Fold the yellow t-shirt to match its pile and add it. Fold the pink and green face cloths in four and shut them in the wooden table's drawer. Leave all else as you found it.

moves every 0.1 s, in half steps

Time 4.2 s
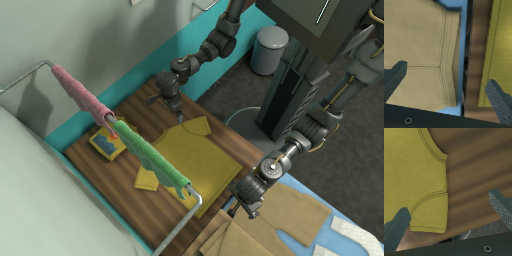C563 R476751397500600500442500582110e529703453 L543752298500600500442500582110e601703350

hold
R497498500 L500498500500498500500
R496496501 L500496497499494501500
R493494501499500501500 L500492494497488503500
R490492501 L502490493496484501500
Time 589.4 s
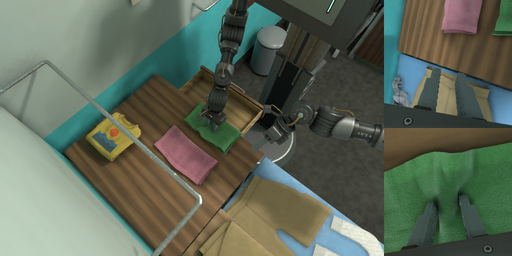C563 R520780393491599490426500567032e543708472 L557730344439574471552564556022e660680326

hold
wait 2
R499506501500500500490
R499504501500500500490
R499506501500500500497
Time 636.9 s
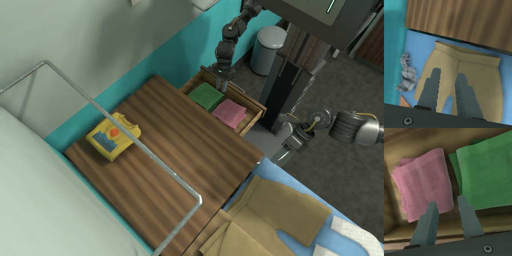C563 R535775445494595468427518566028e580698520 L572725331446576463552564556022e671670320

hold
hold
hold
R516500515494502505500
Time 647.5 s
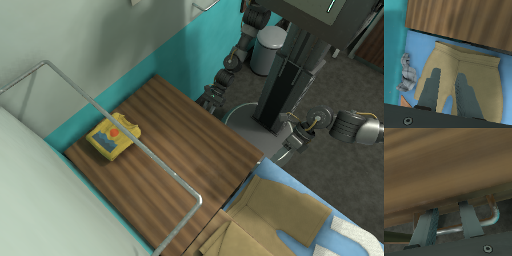C563 R513794417454565440426510567029e572707497 L572725331446576463552565556022e671670320

R499500499500500500500
R497500500499502501500
hold
hold
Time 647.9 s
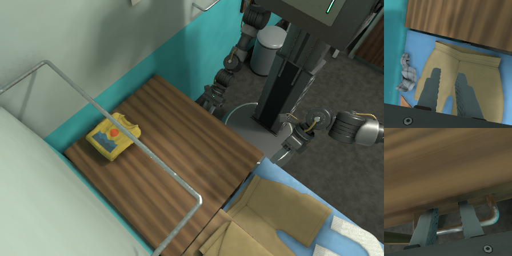C563 R513794417454565440427510567028e573707497 L572725330446576463552564556022e671670320

R497500497
R497500497500500500500
R499496501500500500540 L499500499500500500540
R509490513500500500540 L499500499500500500540
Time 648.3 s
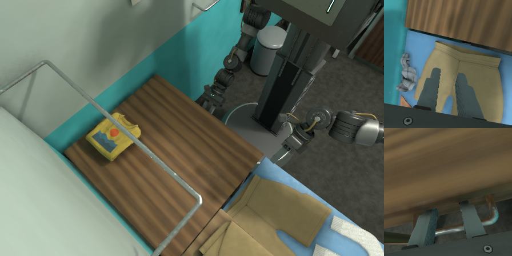C563 R513794418453565440427510567039e573707498 L572725330446576463552564556030e671670320

R524484527500500500540 L500500500500500500540
R534480534499500499534 L501500501500500500540
R531482534 L503500503500500500529
R525482531501500499500
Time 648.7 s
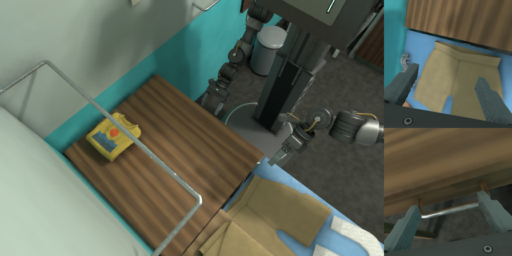C563 R519790424454565440427511567080e578704504 L572725331446576463552564556080e671670320

R521484529504500496500
R521486529512500492500 L499500499
R523488528518498487500
R523486528521498484500
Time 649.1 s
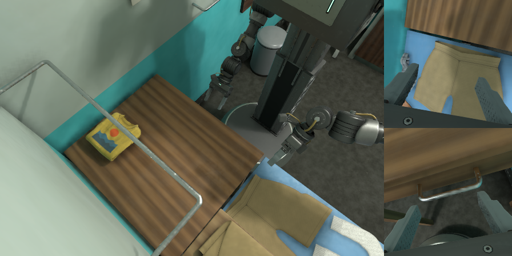C563 R524787431460574446427510568080e584701510 L572725331446576463552564556080e671670320

R520486531522498486500
R518488529522498486500
R515488529521498484500
R515488529521498484500
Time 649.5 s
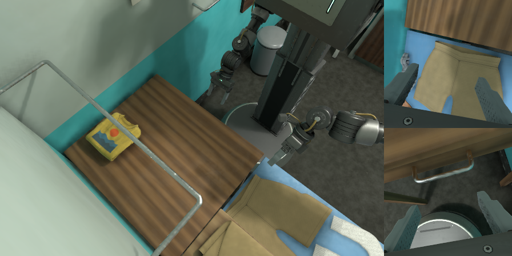C563 R528784437469585458427507568080e586699513 L572725330446576463552564556080e671670320

R514488530522498486500
R513486526523498484500
R510486526522500483500
R509486525522498483500
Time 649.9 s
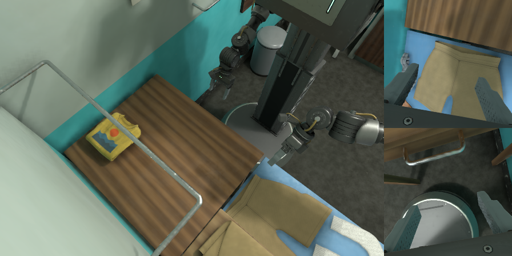C563 R530781443481594472427505568080e586698513 L572725330446576463552564556080e671670320

R507488523519498485500
R505492514512500492500
hold
hold
